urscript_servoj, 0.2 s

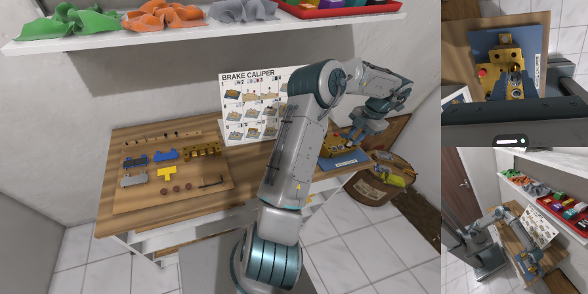R joints 30 47 -53 80 38 72 4, 348 -511 88, 0 0 -100, -100 0 0, 24. Torso joints 462. Base. Head -15 49. Camera -1 129 611, 64 -17 -75, -26 -96 0
servoj([0.5200, 0.8228, -0.9237, 1.3951, 0.6593, 1.2509, 0.0777])
rq_move(199)
set_torso([0.462])
set_base([0.000, 0.000, 0.0000])
set_head([-0.2658, 0.8477])

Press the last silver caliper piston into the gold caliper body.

servoj([0.5253, 0.8288, -0.9190, 1.3927, 0.6636, 1.2421, 0.0739])
rq_move(252)
set_base([0.000, 0.000, 0.0004])
set_head([-0.2632, 0.8482])
